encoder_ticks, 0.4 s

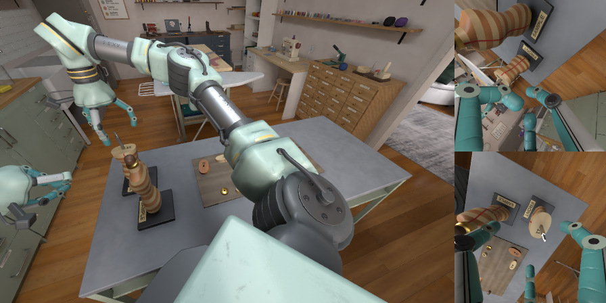R joints 106 31 -92 62 -123 127 -149, 604 -257 294, -3 4 -100, 71 -70 -4, 109, tips 0 -63 147, 54 31 147, -54 31 147. L joints 71 13 -51 95 -142 101 149, 561 -74 243, 24 -59 -77, -29 71 -64, 9, tips 0 0 147, 17 -9 108, -16 -10 108. Torso joints 417. Base. Head -59 42. Camera 71 -72 598, 38 -63 -67, -85 -52 0
3257,2402,996,2749,644,3496,352,109,0,-63,147,54,31,147,-54,31,147,2852,2198,1468,3125,436,3200,3745,9,0,0,147,17,-9,108,-16,-10,108,417,0,0,2048,1379,2527

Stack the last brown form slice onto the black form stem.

3248,2489,1027,2855,623,3515,582,110,0,-63,147,55,31,147,-55,31,147,2852,2198,1468,3125,437,3200,3745,10,0,0,147,17,-10,108,-16,-9,108,417,0,0,2048,1380,2527
